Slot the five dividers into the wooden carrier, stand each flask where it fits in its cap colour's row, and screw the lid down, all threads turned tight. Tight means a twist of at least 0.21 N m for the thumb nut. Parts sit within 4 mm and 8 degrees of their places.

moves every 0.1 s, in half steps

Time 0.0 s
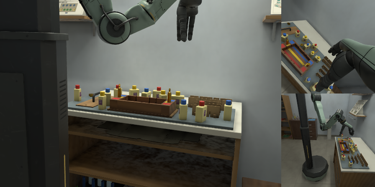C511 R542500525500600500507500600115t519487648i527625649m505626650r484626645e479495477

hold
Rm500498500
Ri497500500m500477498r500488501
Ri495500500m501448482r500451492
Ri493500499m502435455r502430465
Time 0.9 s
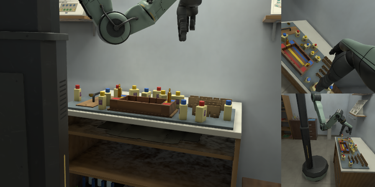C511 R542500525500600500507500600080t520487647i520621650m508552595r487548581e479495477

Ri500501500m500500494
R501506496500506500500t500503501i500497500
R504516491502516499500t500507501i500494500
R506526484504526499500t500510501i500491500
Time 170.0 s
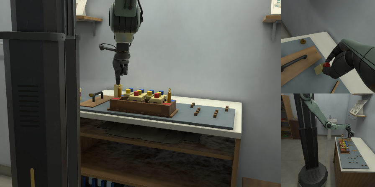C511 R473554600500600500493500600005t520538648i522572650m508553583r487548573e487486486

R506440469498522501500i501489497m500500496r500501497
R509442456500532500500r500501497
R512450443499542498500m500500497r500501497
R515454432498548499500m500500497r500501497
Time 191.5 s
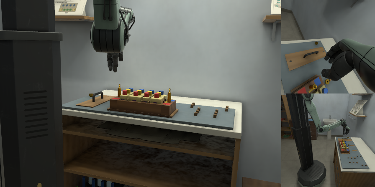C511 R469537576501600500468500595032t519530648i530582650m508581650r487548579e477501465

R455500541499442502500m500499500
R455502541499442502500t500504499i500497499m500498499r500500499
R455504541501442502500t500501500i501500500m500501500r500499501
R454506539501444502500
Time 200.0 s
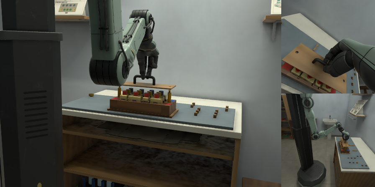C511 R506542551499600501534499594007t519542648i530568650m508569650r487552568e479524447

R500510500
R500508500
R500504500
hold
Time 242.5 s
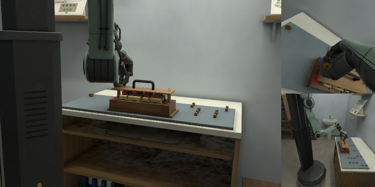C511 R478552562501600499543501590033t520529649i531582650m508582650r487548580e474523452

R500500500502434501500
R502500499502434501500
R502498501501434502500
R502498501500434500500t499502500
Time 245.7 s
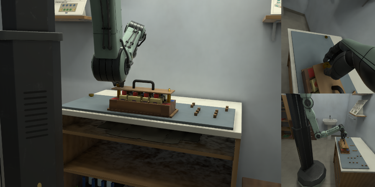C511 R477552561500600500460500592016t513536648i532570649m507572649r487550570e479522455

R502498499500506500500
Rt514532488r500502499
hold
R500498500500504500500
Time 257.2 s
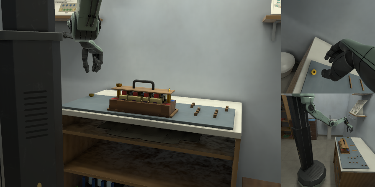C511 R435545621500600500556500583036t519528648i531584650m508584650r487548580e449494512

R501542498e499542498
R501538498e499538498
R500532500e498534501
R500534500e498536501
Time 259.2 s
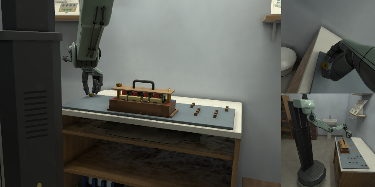C511 R435575621500600500556500583036t519528648i531584650m508584650r487548580e449519512

R500518500
hold
R500502500
R500502500
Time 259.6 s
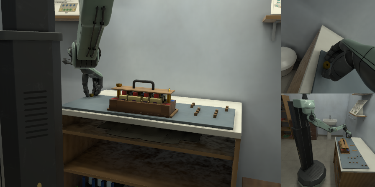C511 R435577621500600500556500583036t519528648i531584650m508584650r487548580e449518512

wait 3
Rt500502500i500497500m500497500
Rt500504500i500496500m500495500
Ri500496500
Rt500505500i500496500m500495500
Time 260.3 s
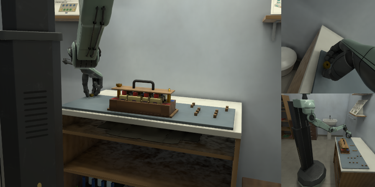C511 R435577621499600500556500583031t519529649i531580650m508579650r487548580e449518512

Rt500505500i500496500m500495500
Rt501505500i500496500m500495500
Rt501506500i500496500m500495500
Rt500507500i500496500m500495500
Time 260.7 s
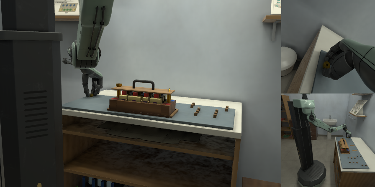C511 R435577621499600500556501583024t519532649i531576650m508574650r487548580e449518512

Ri500495500m500498500
Rt500503499i500495500m500500499
Rt501507498i499499500m500497499
Rt501513497i499497499m500494498r500500498
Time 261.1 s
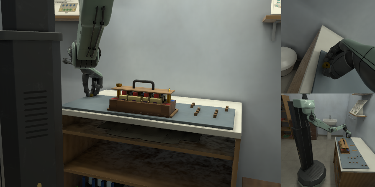C511 R435577621499600500556501583022t519532649i531573650m508573650r487548580e449518512

Rt502519495i499495497m500492497r500500496
Rt502520495i499493498m500492497
Rr500500496
Rr500500497
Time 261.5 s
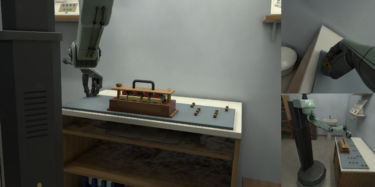C511 R435577621499600500556500583019t519534649i531573650m508572650r487548576e449518512

Rr500500497
Ri499493497r500501497
hold
R500500500r500501497
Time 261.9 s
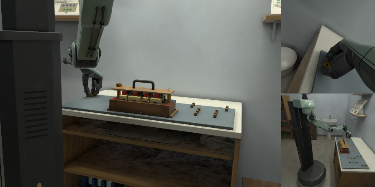C511 R435577621499600500556500583019t519534649i531572650m509572650r487549572e449518512

R500494500e498490501
R500482500r500501497e498478501
R500468500e498468501
R500460500e498462501
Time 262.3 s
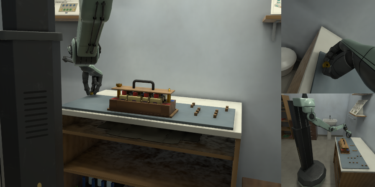C511 R435573621500600500556500583019t519535649i531573650m509572650r487550569e449514512

R500452500i498493498m499491496r500501499e498460501
R500448500e498460501
R499452498e498460501
R499458498e498458501
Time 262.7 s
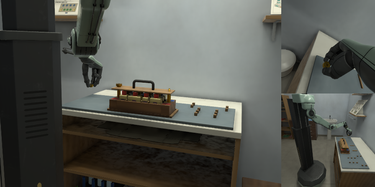C511 R435562621500600500556500583019t519535649i531573650m508572650r487551568e449505512

R500458500e498458501
R500460500e498458501
R500460500e500458500
R500458500e500458500
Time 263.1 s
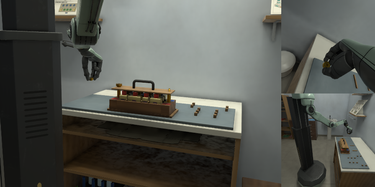C511 R435553621500600500556500583019t519535649i531573650m508572650r487551568e449496512

R502456499e500458500
R502456499e500458500
R502460499e500458500
R500460500e500458500
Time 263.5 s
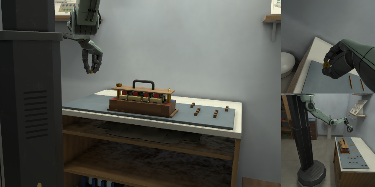C511 R435544621500600500556500583019t519535649i531573650m508572650r487551568e449487512

R500458500e498458501
R500458500e498458501
R500458500e500458500
R501458498e500460500
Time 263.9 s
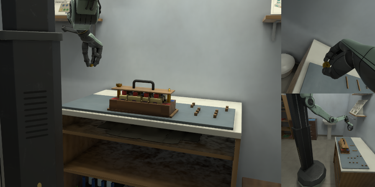C511 R435535622500600500556500583019t519535649i531573650m508572650r487551568e449477512

R501456498e500458500
R500456500e498456501
R500458500e498456501
R500462500e498456501
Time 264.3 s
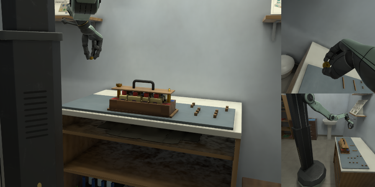C511 R435525621500600500556500583019t519535649i531573650m508572650r487551568e449468512

R500472500e498460501
R500482500e498474501
hold
hold
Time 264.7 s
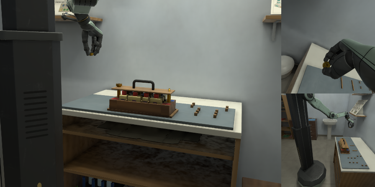C511 R435521622500600500556500583019t519535649i531573650m508572650r487551568e449462512

hold
hold
R517490485500496500500
R534484472500488500500
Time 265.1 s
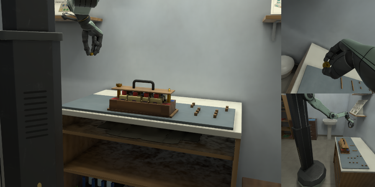C511 R436520621500600500555500583019t519535649i531573650m508572650r487551568e450465510

R547492461500484500500
R555498457500482500500
R559504451500480500500
R568510445500476500500
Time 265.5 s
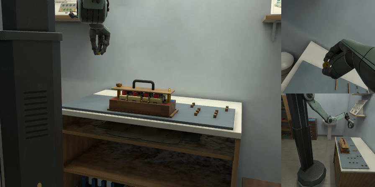C511 R448520611500600501543499590019t519535649i531573650m508572650r487551568e459479499

R574514437498472501500
R584516432498470501500
R591516428498468501500
R592520426498468501500
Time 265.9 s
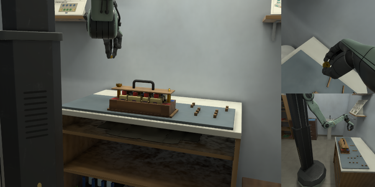C511 R466523596500600501521500598019t519535649i531573650m508572650r487551568e471492484

R590522427500468500500
R588522427500468500500
R588522427498468501500
R591524428498468499500
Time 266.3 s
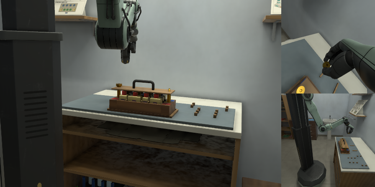C511 R485528580500600501496499600019t519535649i531573650m508572650r487551568e480499469

R593526428498470499500
R591526428498470501500t501517495
R589528429498468501500
R589530429498468501500
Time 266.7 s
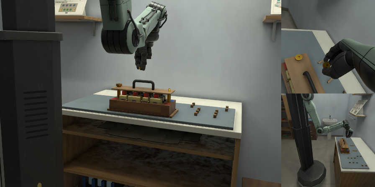C511 R505533564500600501472499596019t519535649i531573650m508572650r487551568e487502460

R587530429498470501500
R585532432498470501500
R582532435498472499500
R571530446498476499500
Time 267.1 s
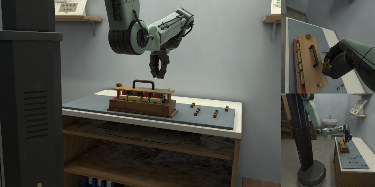C511 R524540549500600501451499587019t519535649i531573650m508572650r487551568e493502456

R555528459498480501500
R536528472498488501500
R521524484498494499500
R511512493498496499500
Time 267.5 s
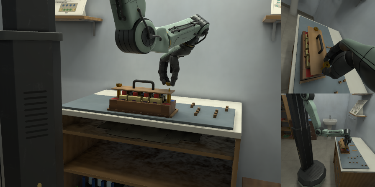C511 R533547542499600501442499581019t519535649i531573650m508572650r487551568e497501456

hold
R500500500
hold
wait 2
R498502499
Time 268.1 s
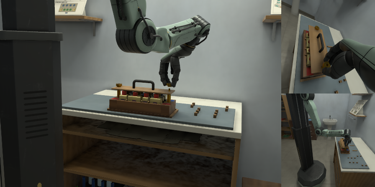C511 R533547541500600500441500581019t519535649i531573650m508572650r487551568e498501457

R498506499500502500500
R498508501500508500500
R498508501500514500500
R498506501500524500500
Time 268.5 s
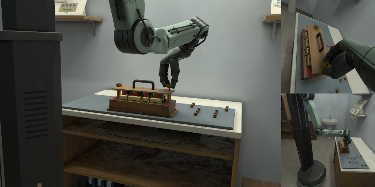C511 R533549541500600500446500584019t519535649i531573650m508572650r487551568e496501455

R500506500500536500500
R499508498499546498500
R499508498502554499500
R499506498502558499500
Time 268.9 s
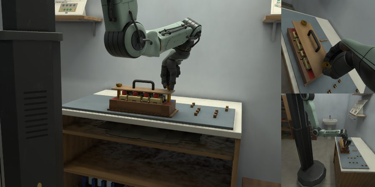C511 R533550541499600500477500597019t519535649i531573650m508572650r487551568e489504448

R498506499500560500500
R498504501500556500500
R498502501501550498500t503516496m500490495
R496500499499540498500
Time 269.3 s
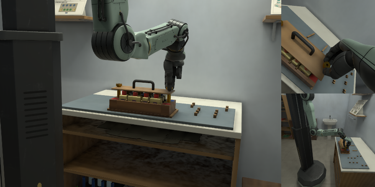C511 R533551542500600500520500598018t517535649i531573650m508573650r487551568e482506442

R496500499500528500500
R498500501500514500500
hold
hold
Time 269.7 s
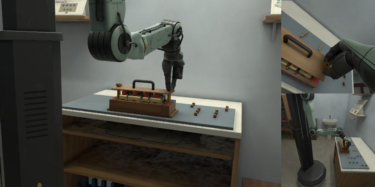C511 R533551542500600500533500594019t517535649i531573650m509573650r487551568e480506440

Rt503512497i499495498m499492497
Rt501504499i500498499m500497499
Rt500499500i500501500m500501500
hold
Rt500499500i500501500m500501500
R498502499i500501500
Rt500497500i500503500m500503500
Rt501495500i500507500m500508499r500499503
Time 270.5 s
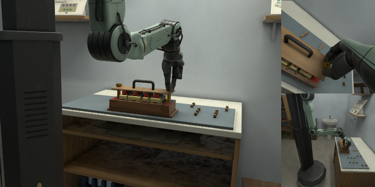C511 R533551541500600500533500595026t517532649i531576650m508577650r487551568e480506440

R500500500t502492500i500510500m500513499r500498507
Rt502491500i500512501m500513500r500497508
Ri500509500m500508500r500498508
Rt501497500
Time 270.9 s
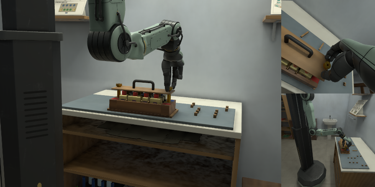C511 R533551541500600500532500595048t519522649i531589650m508590650r487548577e480506440

Rr500500503
Rm500499500
Rr500500501
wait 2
R504502509
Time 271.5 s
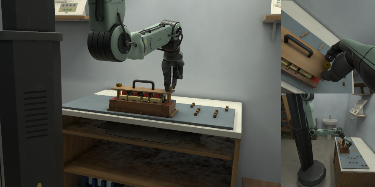C511 R533551542500600500532500595048t519522649i531590650m508589649r487548579e480506440

R507504519500502500500
R508504523
R506502523
R495502522
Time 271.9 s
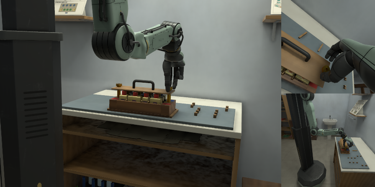C511 R534552546500600500533500594054t519516649i531590650m508589649r487548579e482505444

R484500525t500506499
R486500533t502510499
R496502538t502512499
R514500538t500513499
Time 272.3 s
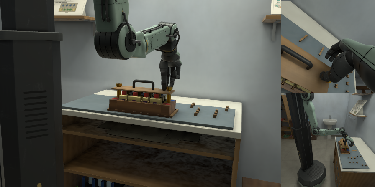C511 R532552553500600500533500594048t522522649i531590650m508589649r487548579e484505448

R530498529t498510499
R541500506
R540500485t499498500
R525498471t500495500
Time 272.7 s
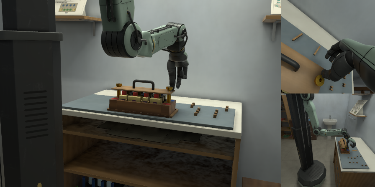C511 R540552553500600500533500594042t520528648i531590650m508589649r487548579e488504452

R507498463t500495500
R491502465t500493501
R478504471t501491502
R468504482t503489502
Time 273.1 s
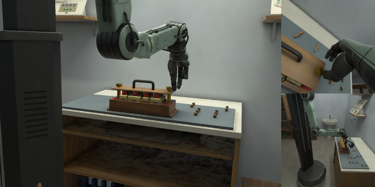C511 R539552547500600500533500594045t513526648i531590650m508589649r487548579e485505447

R461502494t506490502
R461500510t510494501
R469502523t511501500
R482500534t508505500
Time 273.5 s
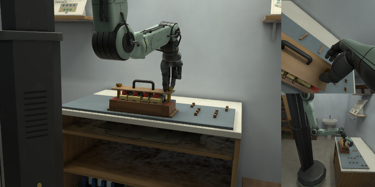C511 R532552549500600500533500594055t522515649i531590650m508589649r487548579e483505445

R497500536t504507500
R516500531t501506500
R529498525t497504499
R535498507t495503499
